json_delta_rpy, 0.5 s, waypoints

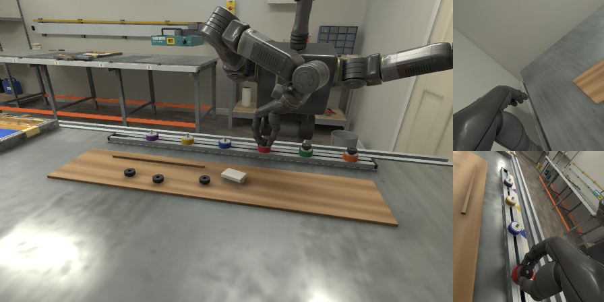R 474 -77 44, 0 -1 -100, -57 -82 1, 18, tips 15 30 124, 24 62 125, 7 64 125, -10 42 56, -22 41 51. L 504 383 333, 0 0 -100, -100 0 0, 96, tips 15 12 123, 21 -106 124, 4 -106 125, -13 -107 122, -28 -104 102. Base. Camera 1186 -52 337, -89 -17 -42, -20 98 2

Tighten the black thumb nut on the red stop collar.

{"right": {"position": {"x": -1.0, "y": 1.6, "z": 0.8}, "rotation": {"roll": 0.4, "pitch": 0.2, "yaw": 3.0}, "grip": 0.05, "thumb": {"thumb_x": -0.2, "thumb_y": -0.1, "thumb_z": 0.0}, "index": {"index_x": -0.1, "index_y": -0.1, "index_z": 0.0}, "middle": {"middle_x": -0.1, "middle_y": 0.0, "middle_z": 0.0}, "ring": {"ring_x": -0.5, "ring_y": -0.5, "ring_z": 0.4}, "little": {"little_x": 0.7, "little_y": -0.9, "little_z": 0.9}}, "left": {"position": {"x": 0.3, "y": -0.1, "z": -0.1}, "rotation": {"roll": 0.2, "pitch": 0.0, "yaw": 0.0}}, "base": {"forward": 0.0, "left": 0.1, "turn_left": 0.0}}
